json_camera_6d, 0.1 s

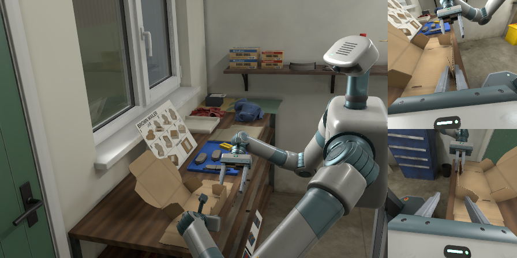R 154 252 1583, -23 78 -59, -94 -3 34, 80. L 68 333 1415, 30 13 94, 95 8 -31, 17. Base. Camera 821, -6 -94 -34
{"right": {"position": [0.154, 0.252, 1.583], "rotation": [-0.245, -0.629, -0.738, -0.941, -0.027, 0.337], "gripper": 0.080}, "left": {"position": [0.068, 0.333, 1.415], "rotation": [0.114, -0.988, 0.104, 0.946, 0.076, -0.314], "gripper": 0.017}, "base": [0.000, 0.000, 0.000]}

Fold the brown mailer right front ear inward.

{"right": {"position": [0.127, 0.267, 1.548], "rotation": [-0.245, -0.629, -0.738, -0.939, -0.034, 0.341], "gripper": 0.080}, "left": {"position": [0.070, 0.349, 1.420], "rotation": [0.107, -0.984, 0.143, 0.946, 0.056, -0.319], "gripper": 0.016}, "base": [0.000, 0.000, 0.000]}
